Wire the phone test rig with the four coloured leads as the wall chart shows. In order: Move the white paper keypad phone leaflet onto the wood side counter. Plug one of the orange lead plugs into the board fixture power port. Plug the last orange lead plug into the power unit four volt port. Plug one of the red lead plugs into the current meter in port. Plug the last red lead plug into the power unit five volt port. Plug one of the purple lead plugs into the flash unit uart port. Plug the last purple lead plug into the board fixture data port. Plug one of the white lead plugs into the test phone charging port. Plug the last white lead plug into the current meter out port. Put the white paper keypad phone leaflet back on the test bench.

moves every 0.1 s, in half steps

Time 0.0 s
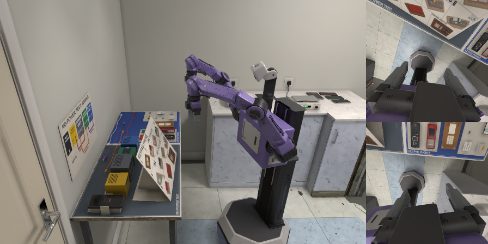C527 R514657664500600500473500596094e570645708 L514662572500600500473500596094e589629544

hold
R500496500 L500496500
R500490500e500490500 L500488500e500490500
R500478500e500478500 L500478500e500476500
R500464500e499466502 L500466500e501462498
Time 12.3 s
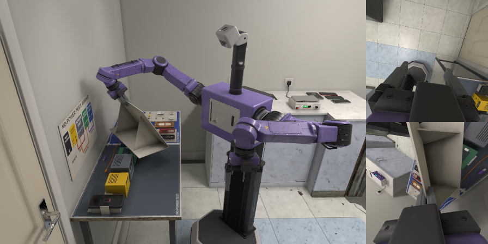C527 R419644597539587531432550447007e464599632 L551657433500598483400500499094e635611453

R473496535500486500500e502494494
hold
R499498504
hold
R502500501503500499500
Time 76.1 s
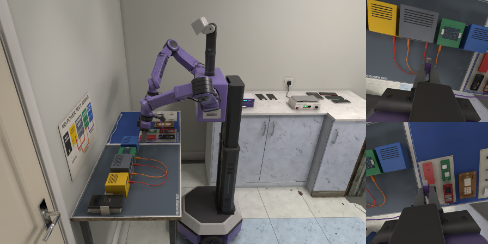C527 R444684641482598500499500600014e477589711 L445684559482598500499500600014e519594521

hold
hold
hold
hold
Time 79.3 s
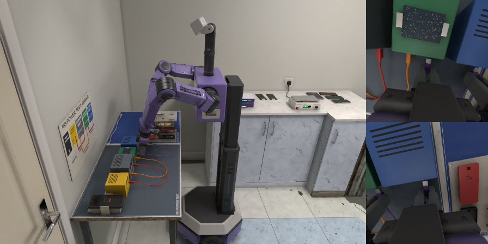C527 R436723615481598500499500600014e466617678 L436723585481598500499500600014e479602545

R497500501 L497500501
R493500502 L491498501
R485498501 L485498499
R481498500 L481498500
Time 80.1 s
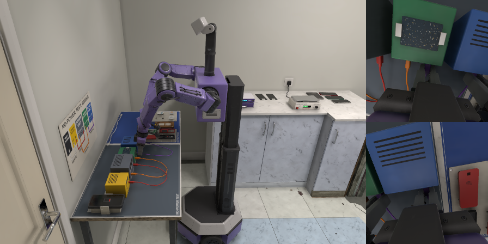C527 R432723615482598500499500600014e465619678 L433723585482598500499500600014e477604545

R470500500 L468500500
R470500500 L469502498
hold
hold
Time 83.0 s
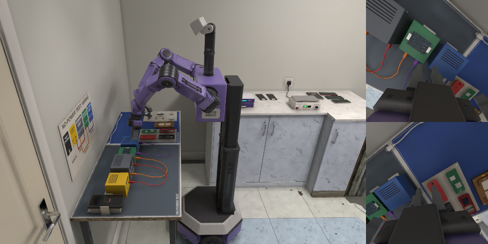C527 R421700643482598507538501592026e468601699 L424700593484598491455500589026e481591556

R453502621501550498500e502496554 L464502536500444500500
R451502623500550500500e503498552 L463502538502444501500
R451504623500550500500e502502549 L463502540502442501500
R451504623500552500500e503506547 L463502538500442500500
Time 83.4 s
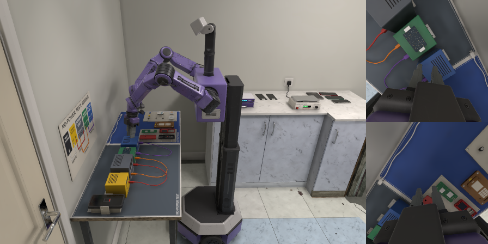C527 R412700665486598511565501576026e469600709 L417701600488598487427500568026e476593568

R453502621501552498500e502510543 L463502538500444500500
R453502621500552500500e501514540 L465504539500444500500
R452502621500550500500e499518538 L465502539502444501500
R452504621500550500500e496524535 L465502539502444501500
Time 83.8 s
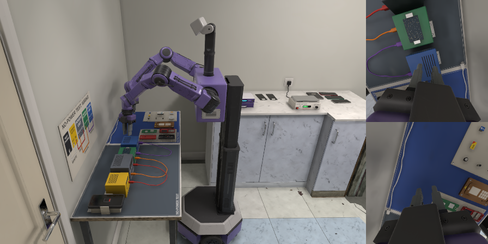C527 R404701687491599514586501552026e469602717 L411701607494598483407501538026e472598579

R452504621500550500500e493528532 L465502539502444501500
R455502618500550500500e493530527 L466504537500446500500
R457502610500546500500e490534522 L467502535499448502500
R466502592502538501500e492532516 L473502529499458502500
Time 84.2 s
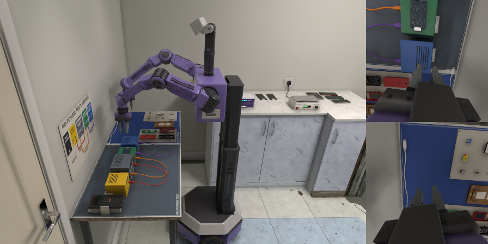C527 R396701705495599516596500526026e468608722 L406702613499598483400501509026e468605588

R474502569502528501500 L479500522499468502500
R486500540502516501500 L489502513500482500500
hold
R499500502500502500500 L498500499
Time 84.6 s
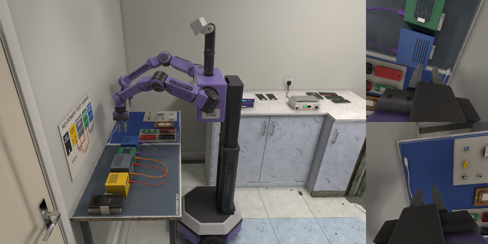C527 R392702717498599517599500510026e467611723 L402702617502598482401500490026e467610591

hold
hold
B501500499
B509500492
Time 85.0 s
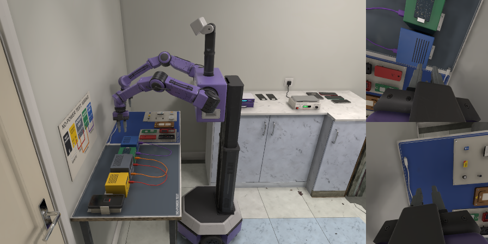C527 R392702717498599517599500510026e467612723 L402702617502598483400500490026e467610591

B523500480
B534499473
R490508505 L490506505 B535499475
B525500483
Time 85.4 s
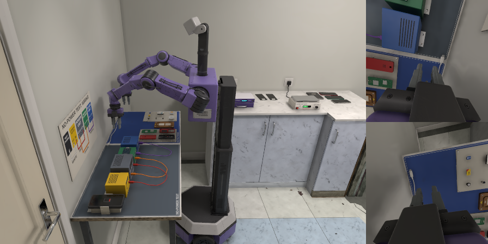C527 R386702730499599517600500502026e462612730 L388702629501598482400500498026e451610599

hold
L515490493
hold
hold
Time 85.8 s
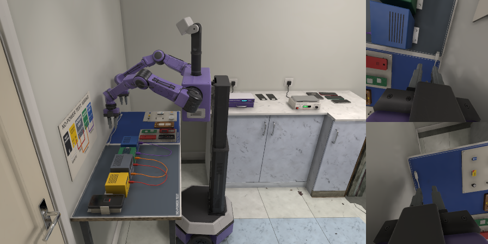C527 R383702730500599517600500502026e461610732 L385702629501598482400500498026e449608599

hold
L488510504
hold
hold
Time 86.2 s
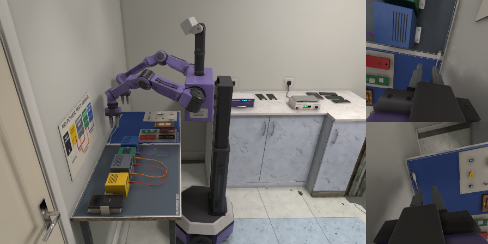C527 R384702732500599517600500501026e460612731 L385702631501598482400501499026e449610600

hold
hold
hold
hold
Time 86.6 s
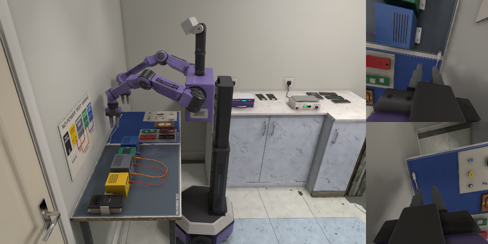C527 R385701731499599517600501501026e460612731 L387701630500598482400500499026e449610600

R478524507500500500540 L477522498499500502540
R468542514501498503540 L467542493501502504540
R468568519501498503540 L468568489500502506523
R472586520 L473586486
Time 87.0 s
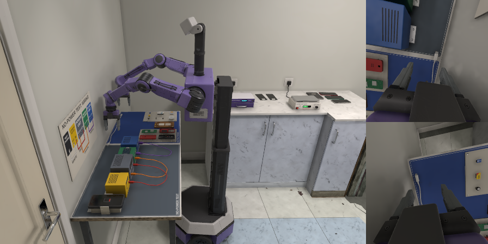C527 R381708733499598517600501502071e458618729 L382708629498598482400498500069e447616600

R481594519 L482594485
R488590517 L486588485
R494574513 L494572487
R497558509 L497556490
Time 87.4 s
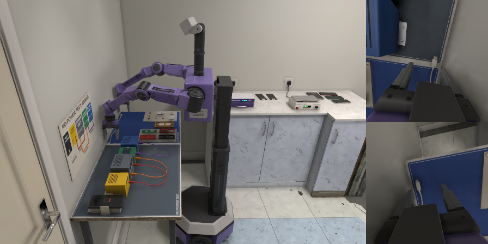C527 R378722736499598517600501502071e454632726 L379722627498598482400498500069e445628602

R497546508 L499546491
R498540506 L498540493
R499526504 L499528496
R499512502
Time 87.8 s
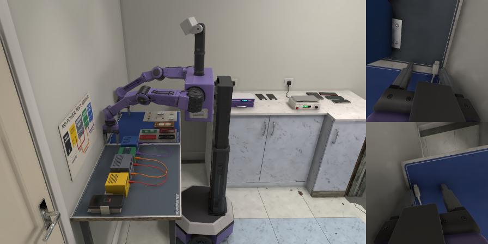C527 R378731738498598517600501502071e454639724 L379731626497598482400497500069e445634602

hold
R502500501
hold
R500500500500500500460 L500500500500500500460
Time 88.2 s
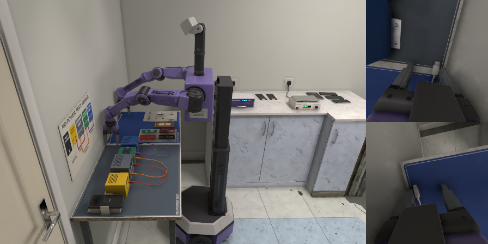C527 R378731738498598517600501502071e454640724 L379731626497598482400497500069e445634602

R500500500500500500460 L500500500500500500460
R500500500500500500460 L500500500500500500460
R500500500500500500470 L502500501500500500471
hold
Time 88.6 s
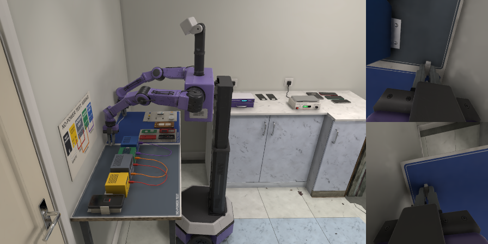C527 R378731738498598517600501502011e454640724 L379731626497598482400497500015e445634602

hold
hold
hold
R503474497 L501474503
R506446494500498500500e507444523 L506446506500502500500e500450489
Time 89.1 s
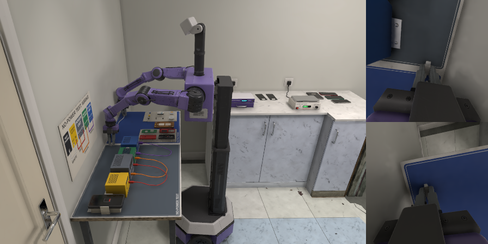C527 R378731738498598518600501502011e454639725 L379731626497598482400497500015e445633602

R510412489500496500500 L509410512500508500500
R514390484500492500500 L516390514500516500500
R517376483500488500500 L516376516500524500500
R519372483499484497500 L517374517501528498500
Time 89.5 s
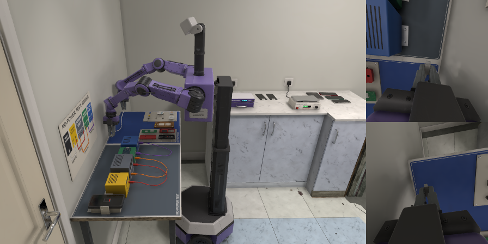C527 R380713735496598518600502507011e457622729 L381713628495598483400496508015e446617600

R520374484499480497500e536412525 L516374520501534498500
R525378483499476497500e541418527 L517380523501540498500e526424479
R540398489501472498500e551424535 L522398529499550497500e524436479
R556420492501468498500 L524422534499558497500e521452482
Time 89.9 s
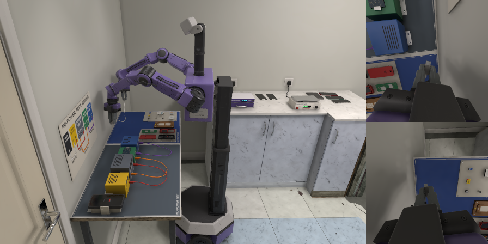C527 R384692733495598517598502520011e464606734 L384692632491598485405497532015e451603597

R568452498501464498500 L525452536499564497500e515468486
R573478502501462498500 L525478538499566497500e508480488
R576494505499462497500 L524494540498568499500e504488489
R576498505499462496500 L523498542500566500500e502492488
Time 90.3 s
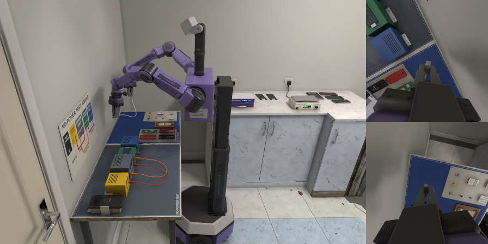C527 R397685733491598516591502542011e476597743 L388686639487598488425498567015e453598594

R579500504501462496500 L524498540500566500500e500496487
R579498504501462498500 L526496541500566500500e498498487
R579498504501462498500 L527496539500566500500
R578498506501462498500 L527498539500566500500
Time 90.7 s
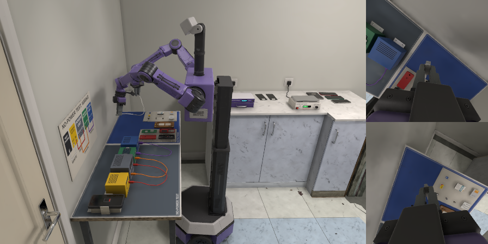C527 R410685733488598513579501562011e488595753 L393685646483598494459498591015e453597592

R578500506501462498500 L527500539499566497500
R578500506501464498500e575520552 L526500541499566497500
R578500506501464496500e577528552 L526498541498566499500
R578500506501464496500 L527498539500566500500
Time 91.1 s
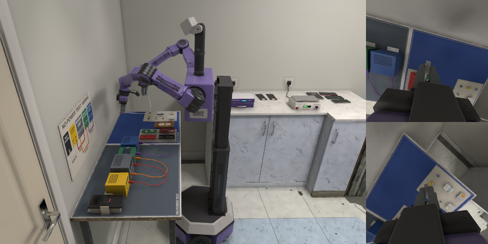C527 R422685734486598511565501576011e502598762 L397685652483598499493499600015e452598590

R575500505501464498500 L527498537500562500500e488516485
R569500503501468498500e572550542 L522498533500556500500
R555500500499474496500e560582546 L519498526500544500500
R540502501501482496500e544608545 L512500519500532500500
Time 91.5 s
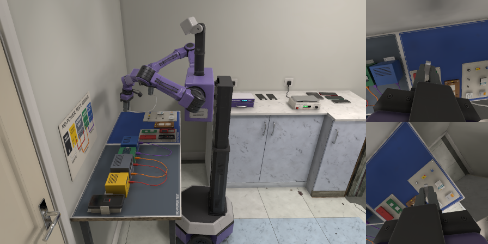C527 R435684735484598508547501588011e515607770 L401685659483598505530500595015e450601588

R522502503501490498500e526588530 L507500511500518500500
Re511544512
hold
hold
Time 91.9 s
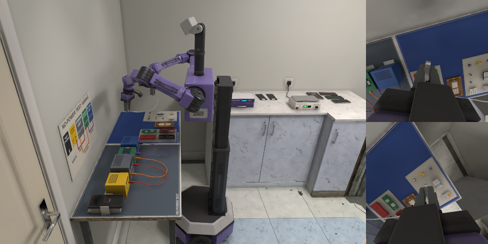C527 R439685735484599507541500591011e518618774 L403685661484598507541500591015e450602588

hold
hold
B500500503
B500500508
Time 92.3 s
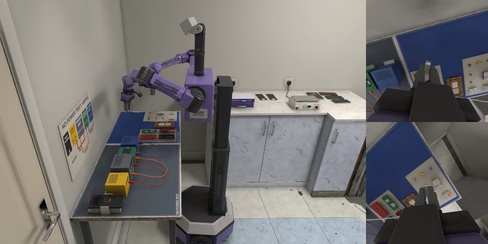C527 R439684735484599507541500591011e518618774 L403685661484598507541500591015e450602588

B500500514
B500500519
B500500525
R499500497 L501500498 B500500531
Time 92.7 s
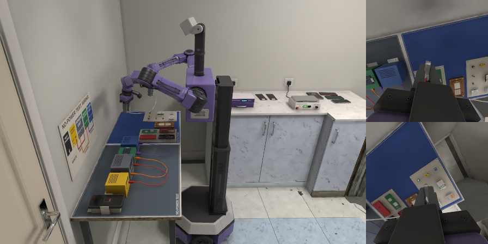C527 R435685731484599506537500593011e511618773 L402685655484598506537500593015e453602583

L501500498 B500500536
R499500497500498500500 B500500541
B500500545
B500500550
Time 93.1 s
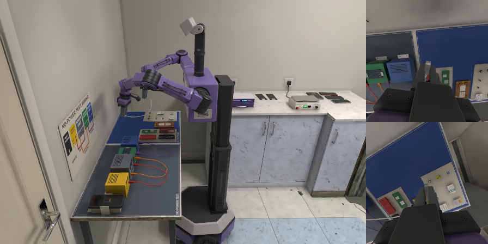C527 R424685716483599504524500597011e495618769 L401685637483598504524500597015e460602574

L501500498 B499500555
B499500560
B500500564
R501498498 B500500567
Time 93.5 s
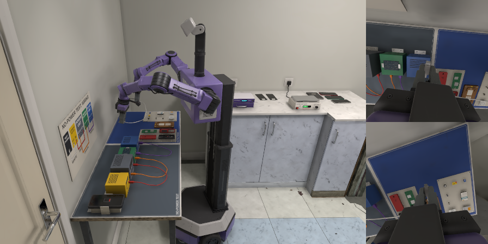C527 R414685698483599501509500600011e473618760 L403685617483598502509500600015e474602561

L499500497 B500500570
B499500573
B499500577
L503498499 B500500580
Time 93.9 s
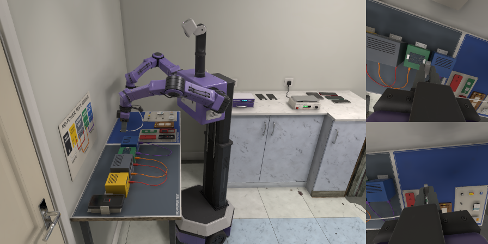C527 R403685667483599497485500599011e449618743 L413685585483598497485500599015e492602550

R501500498 B500500582
B499500583
B499500584
R502498501 B500500586
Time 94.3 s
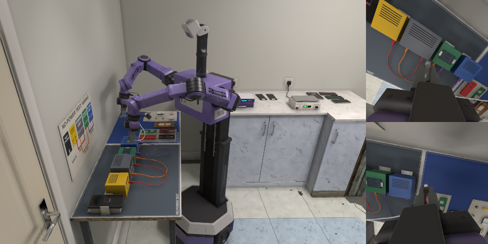C527 R400685637484599494464500593011e426617718 L428685560484598494464500593015e516602541

B500500587
B499500588
B499500587
B500500587
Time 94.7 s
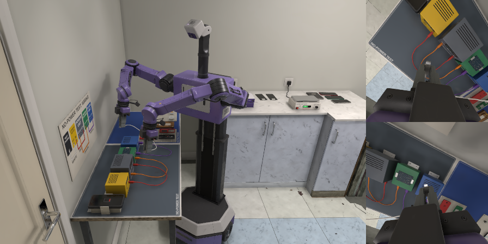C527 R407685598487599490439500579011e410617687 L456685532486598489438500579015e543602540

B500500586
L502500501 B500500586
B499501584
B499501582
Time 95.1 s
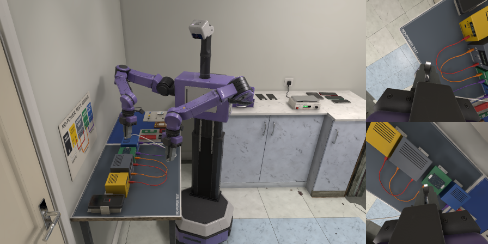C527 R422685567490599487420500561011e402617653 L486685515489598486420500561015e568602545

B500501580
B500501578
B499501574
B499501571
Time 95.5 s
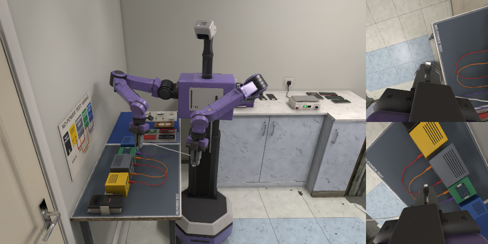C527 R443685542493599484409500541011e403617622 L517685507493598484409500541015e590602555

B500501568
R499498502 L499498502 B500501564
B499501559
L498500499 B499501555
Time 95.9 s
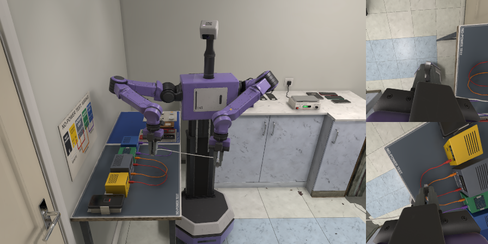C527 R463685526496599483402500522011e409618597 L543685506496598483402500522015e605602566

B500501551
R499500502 B500501546
L500500500 B499501541
B499501536
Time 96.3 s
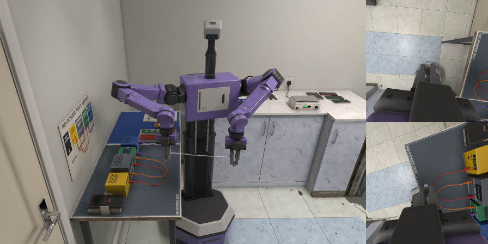C527 R480685517499599483400500508011e417618579 L562685508498598483400500508015e615602577

B500501531
R497498501 L497498501 B500501525
B499501520
R497500501 B499501514
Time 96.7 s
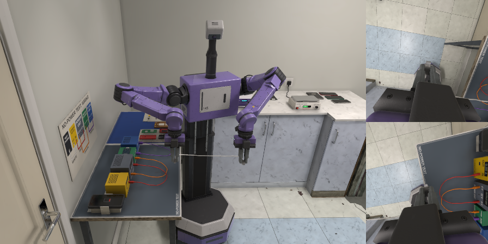C527 R490684513500599483400500500011e422618570 L572685510500598483400500500015e619602583

L497500501 B500501509
hold
B505501500
B514501499
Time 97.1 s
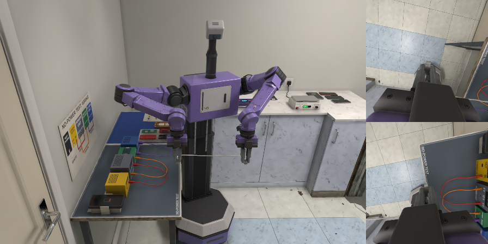C527 R492684512501598483400500498011e423618567 L575685511500598482400500498015e621602584

L503500497502502501500 B525501496
L505504493 B534500491
B542500488
B550499489
